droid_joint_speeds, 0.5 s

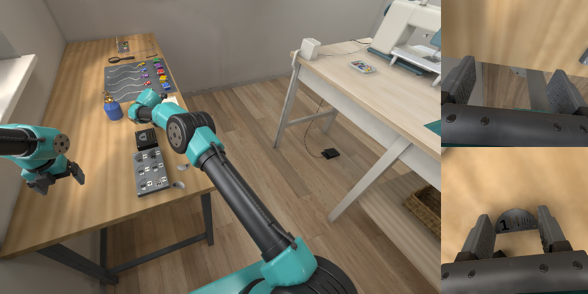R joints -17 79 45 -41 54 63, 883 -38 20, 31 -15 -94, -43 -90 0, 57. L joints -1 26 117 -31 42 25, 548 307 150, 0 0 -100, 0 -100 0, 94. Camera 44 -29 700, 63 -24 -74, -36 -93 0

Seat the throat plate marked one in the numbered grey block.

[-0.10, -0.46, 0.77, 0.12, -0.38, -0.69, 0.51, 0.00, 0.00, 0.00, 0.00, 0.00, 0.00, 0.00]
